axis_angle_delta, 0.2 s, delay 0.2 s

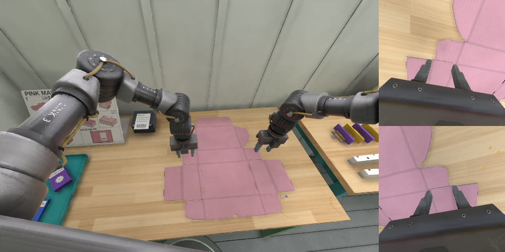R 573 -277 74, -1 7 -100, 21 -97 -7, 50. L 495 79 75, 1 -6 -100, 21 -98 7, 50. Base. Head 8 49. Camera 126 10 711, 65 9 -76, 14 -99 0

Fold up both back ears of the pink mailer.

right position: 0.1 0.0 -2.5; rotation: -0.03 -0.14 -0.99 0.2
left position: 0.0 0.0 -2.6; rotation: -0.22 -0.26 -0.94 0.2
base: 0.0 0.0 0.0
